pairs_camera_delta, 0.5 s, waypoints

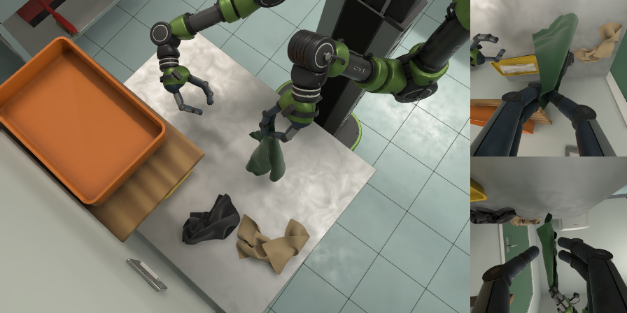R -96 -156 1262, 71 69 15, 66 -72 21, 28, tips 0 -23 145, 12 22 147, -12 22 147. L 84 -59 998, -47 42 77, 50 85 -16, 0, tips 0 3 145, 12 -4 146, -12 -5 148. Base. Camera 2141, 0 -28 -96

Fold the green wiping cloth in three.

R: grip=+1 thumb thumb_x=+0 thumb_y=+0 thumb_z=+0 index index_x=+0 index_y=+0 index_z=+0 middle middle_x=+0 middle_y=+0 middle_z=+0 | L: position x=+0 y=+0 z=+0 rotation rx=+0.0 ry=+0.1 rz=+0.0 grip=+1 thumb thumb_x=+0 thumb_y=-26 thumb_z=-17 index index_x=+0 index_y=+19 index_z=-11 middle middle_x=+0 middle_y=+23 middle_z=-13 | base forward=+0 left=+0 turn_left=+0.0
